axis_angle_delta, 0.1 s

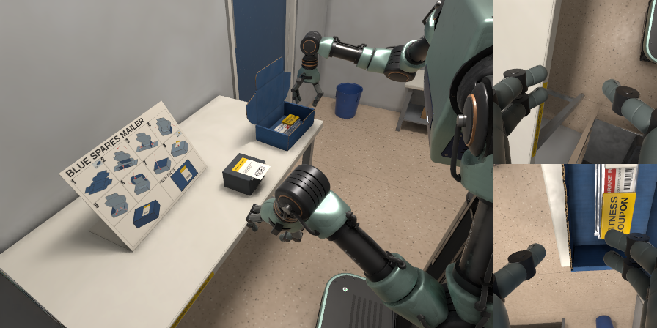R 458 -483 149, 0 0 -100, 97 -23 0, 56, tips 0 -37 145, 12 36 146, -12 36 146. L 384 210 183, 33 -26 -91, -94 0 -34, 52, tips 0 35 145, 12 -33 147, -12 -34 146. Base. Camera 245 617 750, 32 -70 -64, -93 -37 -6

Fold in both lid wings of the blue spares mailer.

right position: 0.0 0.0 0.0; gripper: 5.6; thumb: 0.0 0.0 0.0; index: 0.0 0.0 0.0; middle: 0.0 0.0 0.0
left position: 0.0 0.1 0.0; rotation: 0.99 -0.17 -0.01 0.1; gripper: 5.2; thumb: 0.0 0.0 0.0; index: 0.0 0.0 0.0; middle: 0.0 -0.1 0.0
base: 0.5 -2.1 -0.8
